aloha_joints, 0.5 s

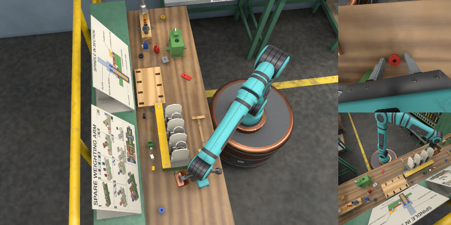R joints -21 9 102 4 73 34, 665 251 836, -10 3 -99, 24 97 0, 52. Camera 975 458 2227, -24 -38 -89, -85 53 0
[-0.374, 0.164, 1.779, 0.064, 1.277, 0.597, 0.47]

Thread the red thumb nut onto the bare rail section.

[-0.374, 0.160, 1.763, 0.062, 1.299, 0.599, 0.22]
